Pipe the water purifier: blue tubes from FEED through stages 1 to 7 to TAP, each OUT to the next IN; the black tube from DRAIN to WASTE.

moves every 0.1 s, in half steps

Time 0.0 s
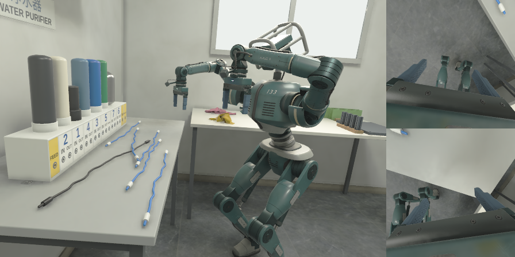C514 R483561635499600500448500585110e544496679 L544540495500600501449499586110e606497455

hold
hold
L496502500498500502500
L488502497496502506500
L480504497493504510500
L474504497491504514500
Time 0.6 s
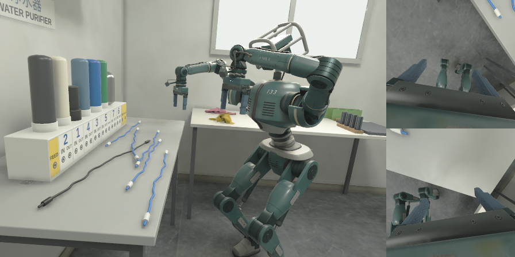C514 R483561635499600500448500585110e544496679 L541541495495600497450500587110e606497455

L466506496489506517500
L460504494485508521500e496490508
L452502493483510525500e497486510
L446498495480514529500e495488510
L438496497478518531500e491490510
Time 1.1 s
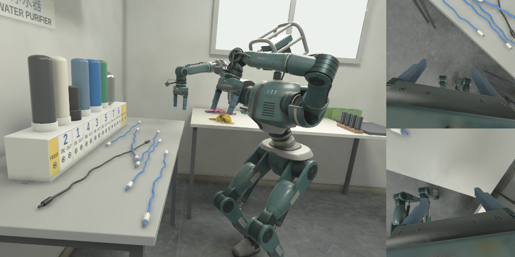C514 R483561635499600500448500585110e544496679 L528541493472595484459503591110e604495457

L434490500476520535500e491488512
L430482506474526537500e491486512
L429476514472530538500e489486513
L427470524470536540500e489486513
L430464536466542540500e489486515
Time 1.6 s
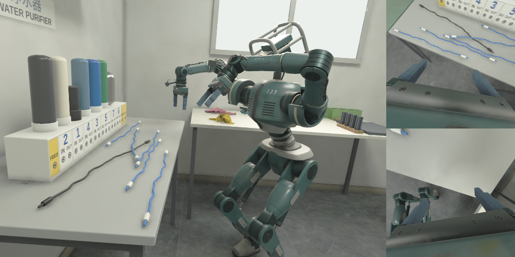C514 R483561635499600500448500585110e544495679 L510535497437574475481517597110e601492461

L433458550464548542500e491484518
L442458567462552540500e491484520
L453460584460558540500e489484519
L464462600456564538500e489484519
L482472613454568533500e489484521
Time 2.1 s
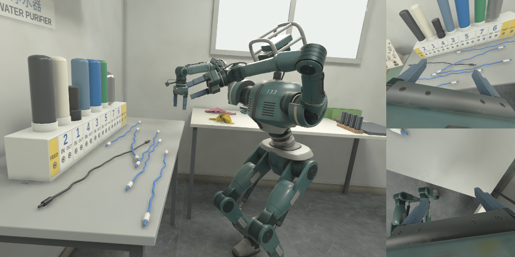C514 R483561635499600500448500585110e544495679 L497525518408539496519552583110e598487466

L499484626452572531500e489484523
L518498635448576529500e489484523
L538516636447578525500e489484523
L558532637443586523500e489484523
L575546628439590519500e491486522
